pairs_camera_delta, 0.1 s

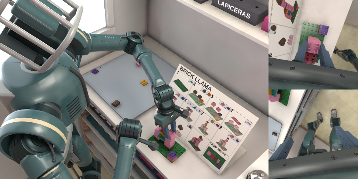R -22 223 1055, -5 49 87, -8 87 -49, 110. L 156 187 1232, 19 82 55, -74 49 -47, 30. Base. Camera 1120, -1 -71 -71

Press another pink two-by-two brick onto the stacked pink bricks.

R: position x=+0 y=+0 z=+0 | L: position x=+0 y=+4 z=+5 rotation rx=+0.0 ry=+0.0 rz=+0.0 grip=-30 | base forward=+0 left=+0 turn_left=+0.0
